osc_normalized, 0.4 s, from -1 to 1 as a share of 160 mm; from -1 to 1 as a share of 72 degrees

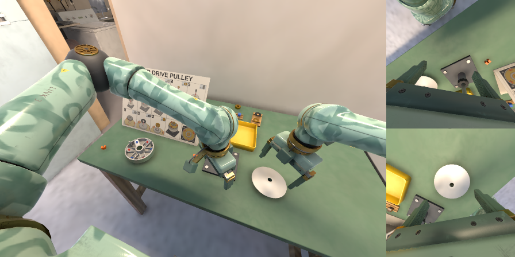R 471 -142 102, -1 8 -100, -69 -72 -5, 109. L 396 42 109, 10 -10 -99, 68 73 0, 110. Base. Camera 150 29 520, 67 25 -70, 35 -94 0

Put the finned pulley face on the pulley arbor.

[0.127, -0.221, -0.231, 0.067, 0.079, -0.186, -0.99, 0.229, -0.654, -0.127, -0.027, -0.020, -0.160, -1.00, 0.000, 0.000, 0.000]
